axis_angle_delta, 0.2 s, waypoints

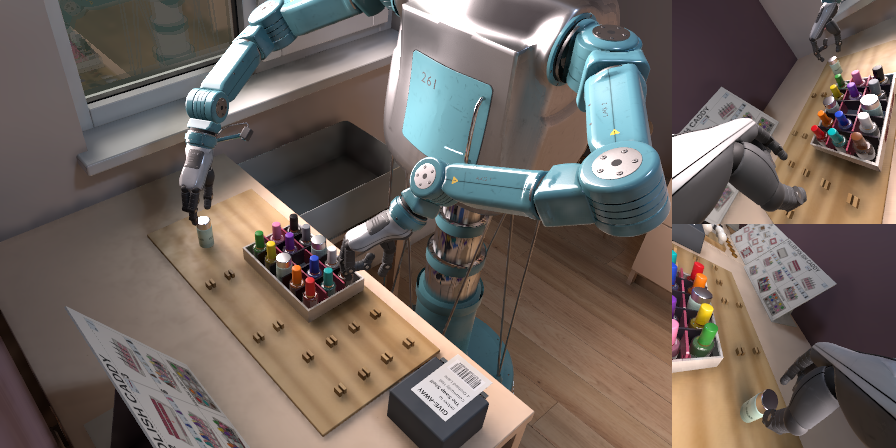R 523 -285 99, 4 3 -100, 82 56 5, 26, tips 15 18 124, 15 76 126, 7 44 74. L 414 114 161, 0 0 -100, -88 48 0, 29, tips 15 -16 125, 15 -77 126, 6 -43 74. Base. Camera 947 677 922, -49 -59 -64, -78 63 1

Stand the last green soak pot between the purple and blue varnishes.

right position: 0.0 0.0 -1.5; rotation: -0.75 0.66 0.00 0.5; gripper: 1.9; thumb: 0.0 0.5 0.0; index: 0.0 -0.6 0.0; middle: -0.1 -0.1 -0.1
left position: 0.0 0.0 0.0; gripper: 2.9; thumb: 0.0 0.1 0.0; middle: 0.0 0.0 -0.1
base: 0.0 0.0 0.0
